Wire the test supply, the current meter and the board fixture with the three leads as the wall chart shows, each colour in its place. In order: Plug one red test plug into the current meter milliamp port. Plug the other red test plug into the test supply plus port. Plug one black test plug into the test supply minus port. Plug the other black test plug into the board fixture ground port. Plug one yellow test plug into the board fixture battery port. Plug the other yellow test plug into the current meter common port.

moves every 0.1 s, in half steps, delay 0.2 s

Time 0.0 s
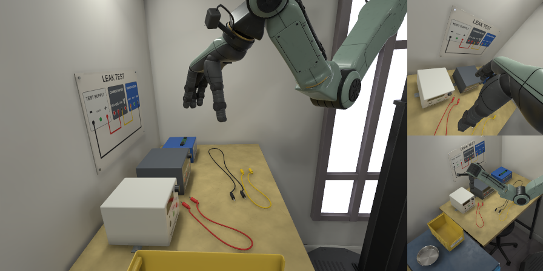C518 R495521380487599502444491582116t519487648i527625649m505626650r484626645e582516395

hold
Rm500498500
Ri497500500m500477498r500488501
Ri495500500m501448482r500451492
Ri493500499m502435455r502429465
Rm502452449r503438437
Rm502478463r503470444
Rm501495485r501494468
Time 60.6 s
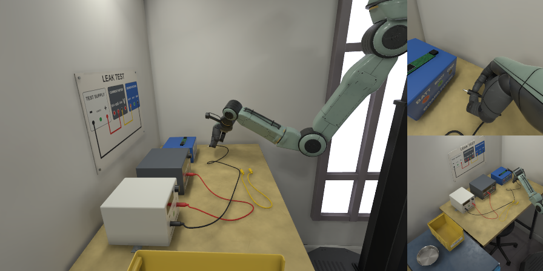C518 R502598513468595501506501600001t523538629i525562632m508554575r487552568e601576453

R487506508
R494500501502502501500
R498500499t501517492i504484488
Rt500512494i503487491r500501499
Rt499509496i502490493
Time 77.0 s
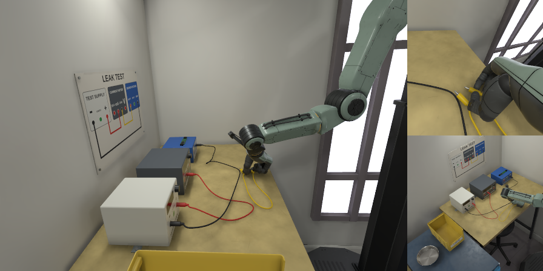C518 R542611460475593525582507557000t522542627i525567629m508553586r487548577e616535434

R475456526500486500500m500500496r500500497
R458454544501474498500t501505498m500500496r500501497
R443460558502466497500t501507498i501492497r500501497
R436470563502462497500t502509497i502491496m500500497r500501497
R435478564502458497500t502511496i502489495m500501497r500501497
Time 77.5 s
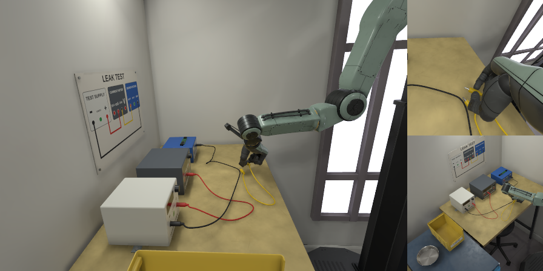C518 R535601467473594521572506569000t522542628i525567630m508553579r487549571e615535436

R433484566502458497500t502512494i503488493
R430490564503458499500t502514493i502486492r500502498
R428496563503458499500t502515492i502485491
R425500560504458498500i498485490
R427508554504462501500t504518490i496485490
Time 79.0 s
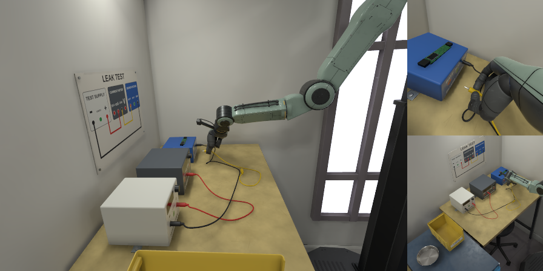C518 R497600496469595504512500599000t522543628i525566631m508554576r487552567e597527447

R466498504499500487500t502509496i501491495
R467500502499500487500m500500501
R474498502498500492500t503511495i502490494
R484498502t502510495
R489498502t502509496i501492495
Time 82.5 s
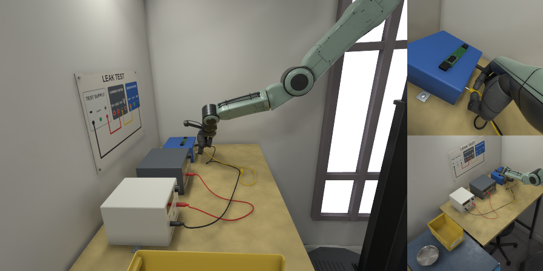C518 R487601497481598501506500600000t523542629i525566631m508554576r487552567e579515450

R494498498t504517491i503483488
R498498499
R504500498i504483489
R513500499
R520500499t503513494i503487491m500500499
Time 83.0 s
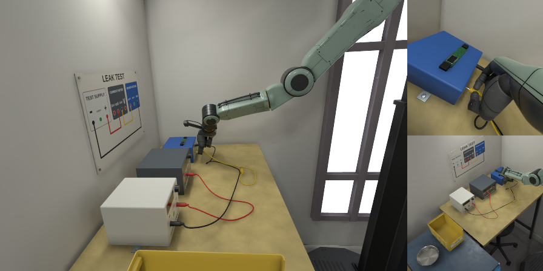C518 R487601497480598501506500600000t523543629i525567631m508554576r487552567e580515450

R518500498t503509496i502491494r500500499
R511500498t503508497
R506500499
Rt502508497r500500501
hold
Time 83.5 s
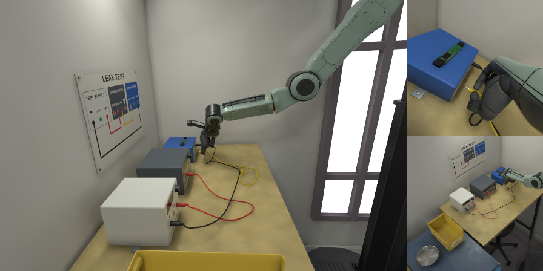C518 R491601497480598501506500600000t523542629i525566631m508554575r487552567e585519449

hold
R494494498501498503500
R491490496499496504500
R488492497
R487496498501500503500
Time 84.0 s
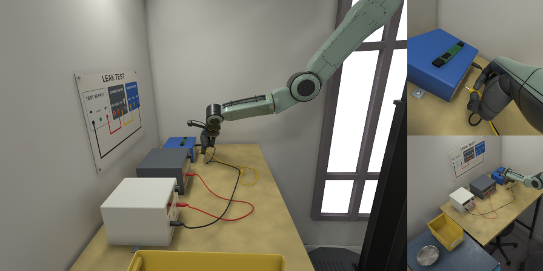C518 R491601497479598501506500600000t524542629i525566631m508554575r487552567e585520449

R486498500
R489500502
R492498502
R492498502
Rt501510495i502490493m500500501
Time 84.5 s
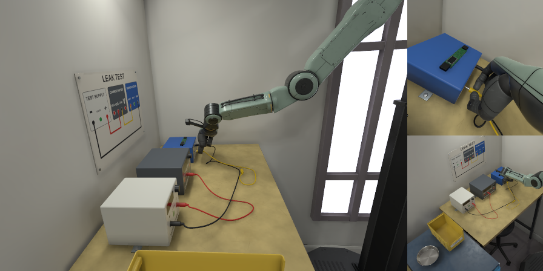C518 R487600496478597501505500600000t523542629i525566631m508554575r487552567e583518449

Rt502512494i503488492
Rt502513493i503487491
Rt502515493i503485490
R495498497t502515492i501482487
R496498495500498500500t503516492i502482487
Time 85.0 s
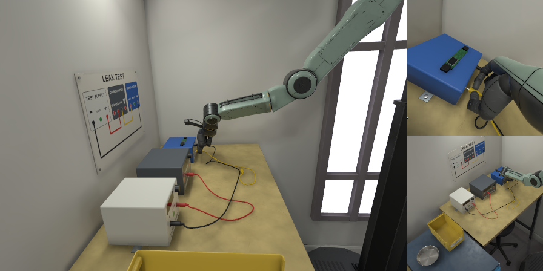C518 R487600497478597501505500600000t524543629i528567632m508554576r487552567e582517450

Rt503514493i503484489
R497502501t503516492i504482488
R493504500
R482500498
R479498495
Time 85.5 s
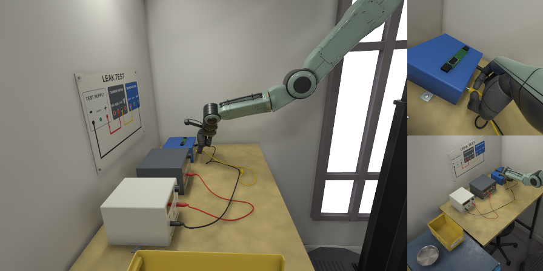C518 R486600497478597501505500600000t523543629i526567631m508554576r487552567e582517450

R483498496
R485496497
R484494499
R484496499
R483498500
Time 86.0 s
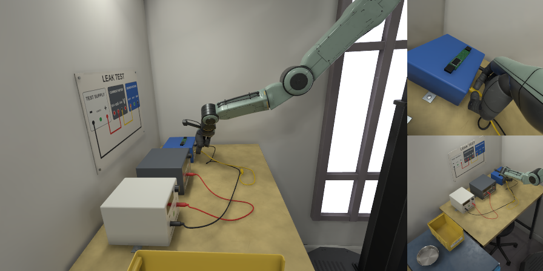C518 R485600497478598501505500600000t522544629i524567631m508554576r487552567e578514450

hold
hold
R489498498
hold
hold
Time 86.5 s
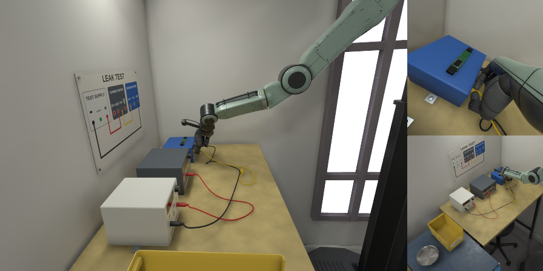C518 R483600497478597501505500600000t522544629i524567631m508554576r487552567e577513450

R495498497
R499500497
R502500497
R505500496
hold
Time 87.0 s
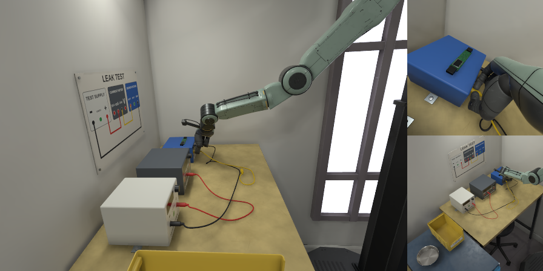C518 R483600497477597501505500600000t522544629i525567631m508554576r487552567e578514450

hold
Rt502512494i503486491
Rt501504498i501495497
Rt500499500i500501500
R504498498
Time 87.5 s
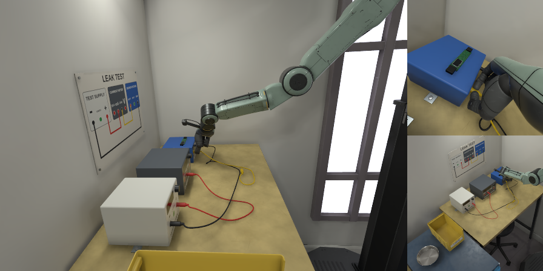C518 R484600497477597501505500600000t523543629i524567631m508554576r487552567e579515450

R507496497t500499500i500501500
R513494495t500498500i500501500
R528488487500504500500t500496500i500503499
R545480477502510501500t500493500i499507499m500499504r500499503
R562478462501520503500t500491500i499510498m500498508r500499506
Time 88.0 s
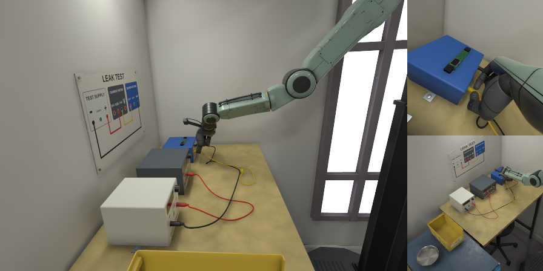C518 R486599496477597501505500600002t523542629i524570632m508554576r487552567e581517450

R574482448499528504500t499492501i499509499m500498509r500499506
R576488438502534504500t499496500i499504500m500499508r500499507
R574494434502536504500m500500506r500499506
R571498435502536504500r500498505
R571502435501538503500
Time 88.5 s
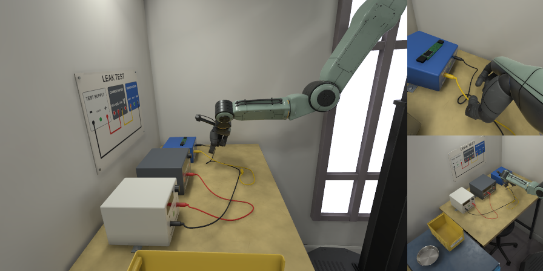C518 R506593482474596509532500595015t522532629i523580631m508552587r487550577e601530440

R569506433501540503500
R569508431503538502500r500500501
R569512431503536502500m500500501
R566518431502536501500
R563528436502534501500
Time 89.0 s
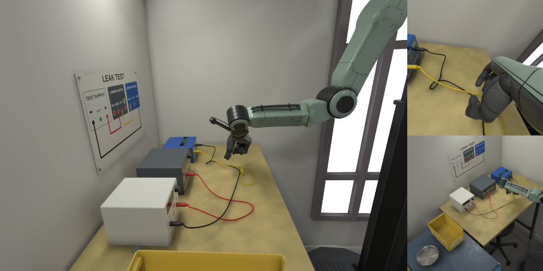C518 R526595464474594521563500578015t522532629i523580631m508552589r487549580e610533434

R554534445502528501500
R532534466500518500500
R511530488498510499500
R501518498
hold
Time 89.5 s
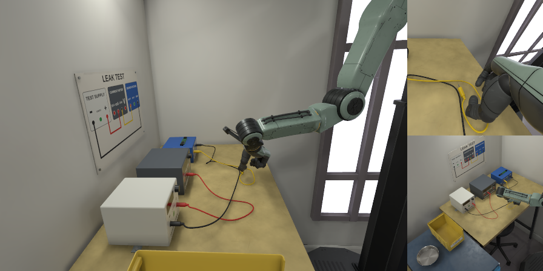C518 R538602452478594527578500563015t522532629i523580631m508552590r487549580e612534431

hold
hold
R493502510500506500500t500502500
R487504520500514500500t500503499i500497499m500500499r500500499
R480510530500520500500t500501500i500498500m499500500r500499500
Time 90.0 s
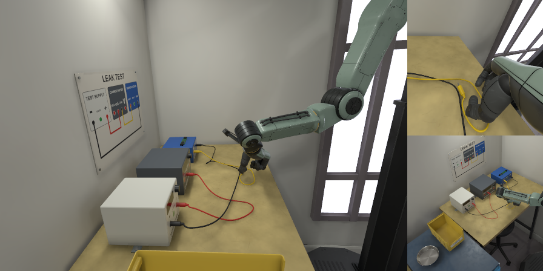C518 R538604453479594527579500562015t522532629i523580631m508552590r487549580e611533431

R478514533500522500500t500501499i500498499r500500499
R484518528500518500500t501505498i501495498m500500498r500500498
R490522515500512500500t500499500i500499500m500501500r500501500
R497518505500508500500t500502500i500497500m500500499r500500499
R500510500t500498501i500502501m500500502r500500502
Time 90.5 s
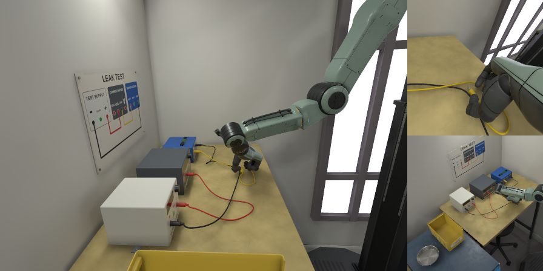C518 R533608460484594531589500546008t523537627i524576629m508552588r487549578e597528433

R506504499t500500501m500500501
R512502501r500500501
R514500500
R514500500
R513502499
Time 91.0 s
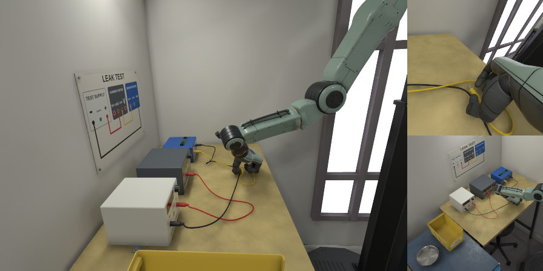C518 R534610460484594531589500545011t522535629i524577630m508552590r487549580e597528433

R508504498
R506508499
R504510501
hold
Ri499501501
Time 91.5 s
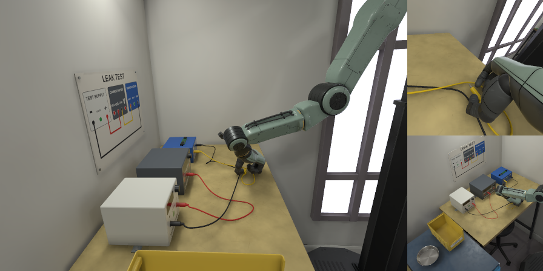C518 R537611460484594531589500545011t523535629i524577630m508552590r487549580e600529433

hold
Rt499500500
Rt499502500i499499501
Rt499505500i500496501
Rt500505500
R501504498i500495500
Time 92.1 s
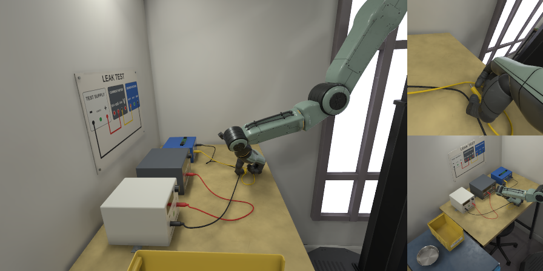C518 R537611460484594531589500545010t522536629i523577630m508552589r487549580e600529433

Ri501495500
Ri501495500
Rt500497500i500499500
Rt500504497i501493497m500500498r500500499
Rt501511494i502488493m500500496r500500496
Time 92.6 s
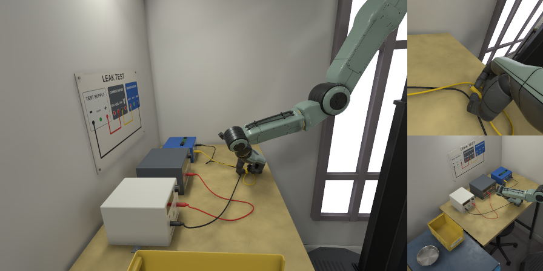C518 R537611460484594531589500545004t523539629i524572631m508552589r487549580e601529433

Rt502517492i503484491
Rm500500496r500500496
R500494500i503487494m500500496r500500497
R498486499500498500500m500500496r500500497
R488472497499490502500t501514494i501486493m500500496r500500497
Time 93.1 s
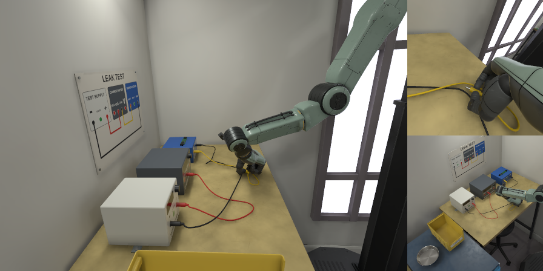C518 R537611460484594531589500545000t523543627i526568629m508552584r487549575e601530433

R476458493498482503500t502515493m500500496r500501497
R460454487495470504500t503516492i495488494r500501497
R445458482493458507500m500500497r500501497
R436468483493454507500
R434478484491454506500i501485490m500501498r500501498
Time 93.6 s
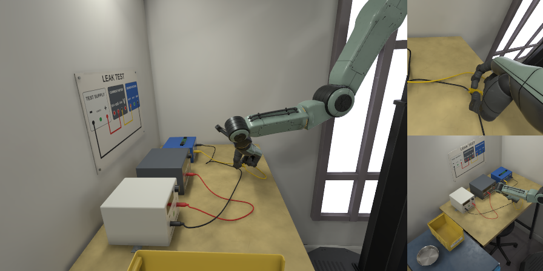C518 R530601458477594524579504561000t520544628i529566630m508553579r487550570e604531433

R432486483491452506500
R432492483491452506500
R431496484489452505500t503515492m500501499r500501499
R427502487488454504500
R427510489488458504500
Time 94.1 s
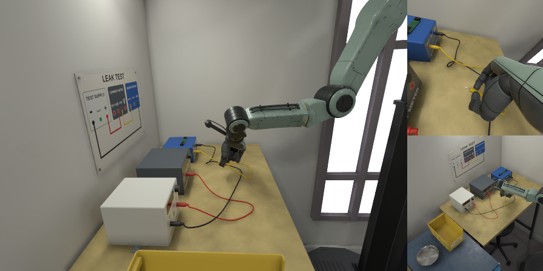C518 R511597452467594502544514589000t521543628i525567631m508553576r487551568e605531432

R432514493491462503500t502515493i504484489
R449514497493474503500
R468512500496486502500
R487506501499494502500
R497502501t501514493
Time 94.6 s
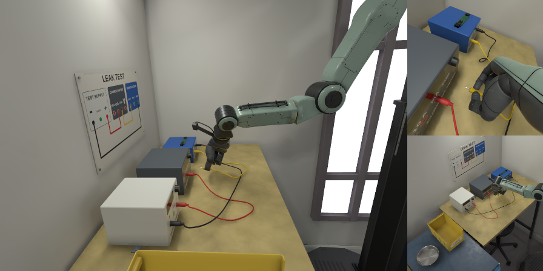C518 R494600448468593483513522597000t521543628i525567631m508554576r487551567e598528434

hold
Ri504483488
R497500501
R487500501499498497500
R474498502498498492500t500514493
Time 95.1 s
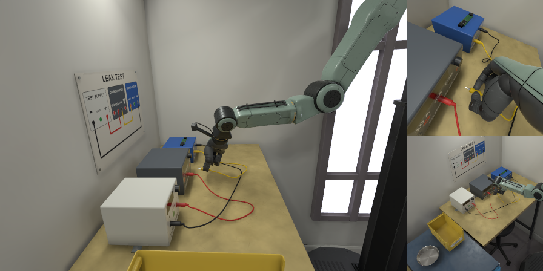C518 R493600449468593482511522597000t520543628i525567631m508554576r487551567e596527434

R464496502500498490500
R462498503500498490500
R472498503498498492500
R482498502t500513494i504483487
R489498502
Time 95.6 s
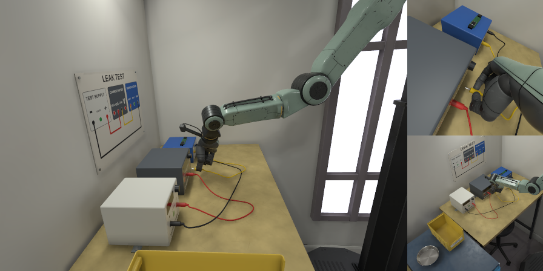C518 R485600449475595481511522597000t519543628i525567631m508554576r487551567e585520434

R492498502
R490498500
R490500500
hold
hold
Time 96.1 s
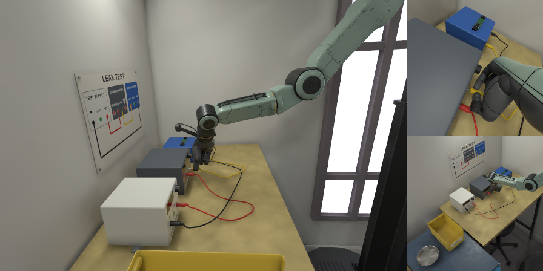C518 R482600449476595481511523597000t517543628i525567631m508554576r487551567e579516434

hold
hold
hold
R501500498
R507500497
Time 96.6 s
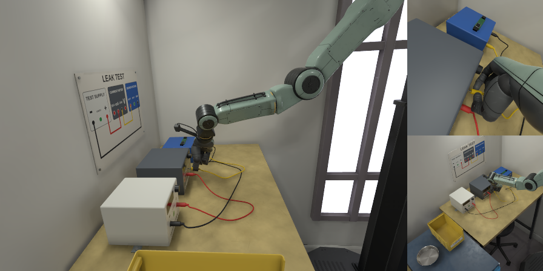C518 R482600449476595480511523597000t516544628i525566631m508554576r487551567e579516434

R516500498t503511496i503484489
R520500499t504507498i502489493m500500499
R516500498t505505499i501492495r500501499
R510500500
R503500499
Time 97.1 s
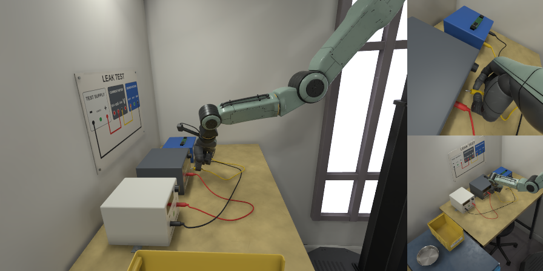C518 R485600449476595481511523597000t516543628i525566631m508554575r487552567e582518434

Rt503506498m500500501
hold
hold
R496500502500506500500
R492500504500512500500
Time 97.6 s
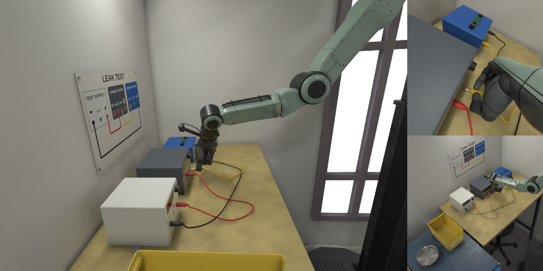C518 R486600449476595481511523597000t518543628i525566631m508554576r487552566e584519434

R489500502500510500500
R487500501500506500500
R487500501
R492498502
R494498501
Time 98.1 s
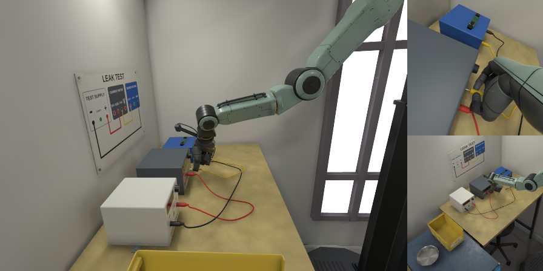C518 R483600449474595482518523596000t518543628i525566631m508554576r487552566e579516434

R492498502
Rt502507497i502491494r500499501
R496500499t502508496i503489492
Rt502510495i503487491
Rt502512495i502486491
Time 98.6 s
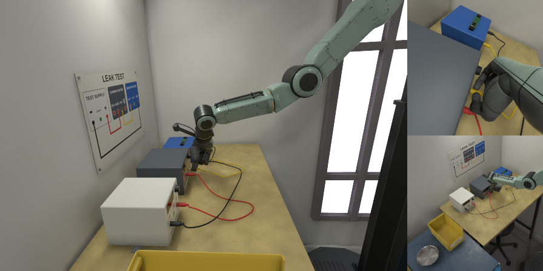C518 R482600450475595482518523596000t518543628i525566631m508554576r487552567e576514434

Rt502513494i501486490
Rt502514493i502484489
R497498498
R495498497i503483488
R493496496i504483487
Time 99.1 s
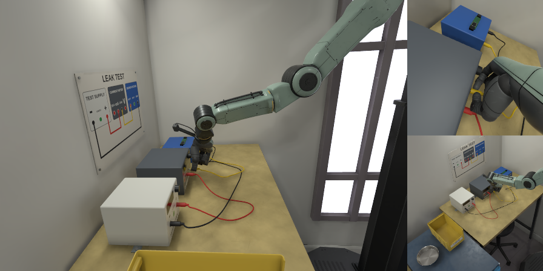C518 R481600450475595482518523596000t517543628i525567631m508554576r487551567e576513434

R483496496
R478498497
R481496497
R483494496501500503500t502513494
R483492496
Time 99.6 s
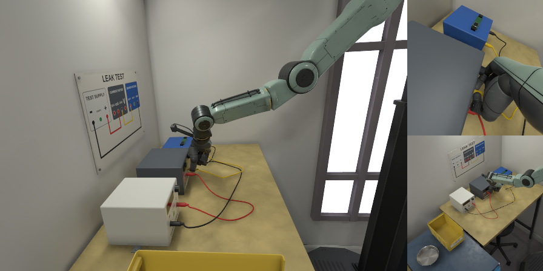C518 R480600449475595482518523596000t517544627i525567631m508554576r487551567e573510434

R484492499
R483494500t503512496i504482487
R482494498
R485494497
hold
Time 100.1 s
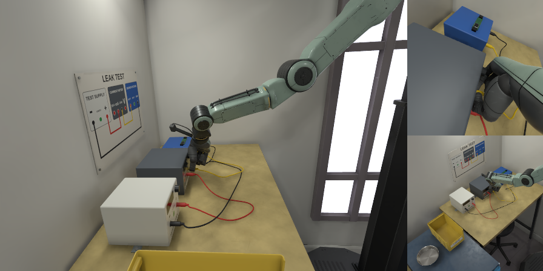C518 R479600450474595483519522596000t514544627i525567631m508554576r487551567e572509433

hold
hold
R497496498
R502496497
hold
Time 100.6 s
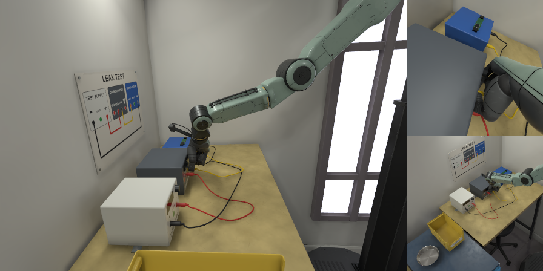C518 R478600450474595483518523596000t515544627i525567631m508554576r487551567e571509433

R502498497
hold
hold
R502498497t502506498i502490494
R505498496t499500500i500499500
R507498497t500499500i500501500
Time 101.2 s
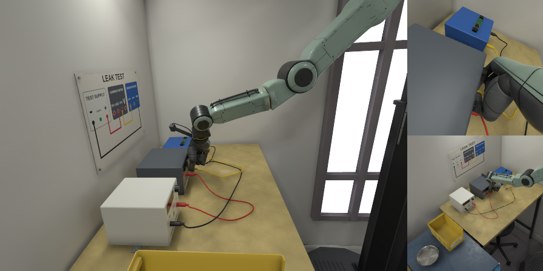C518 R478600450474595482518523596000t515544628i525567631m508554576r487551567e572510434

R509500497
R512502496t500499499i500501499
R511502498t500498500
R513502499t500495500i499505499m500500501r500500501
R511500498t503494501i498508500m500499506r500498506
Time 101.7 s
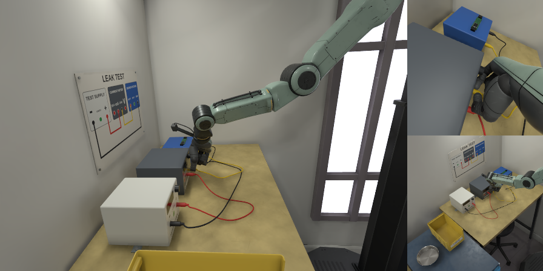C518 R480600449474595483518523596000t515542628i525569631m508554576r487551567e575513433

Rt505496501i498507500m500500507r500497508
R502500501t505498501i499503500m500500507r500497508
Rt504500501m500500507r500499506
Rt502500500i500499500m500499506r500500504
Rt501502500i500498500m500499505r500500503
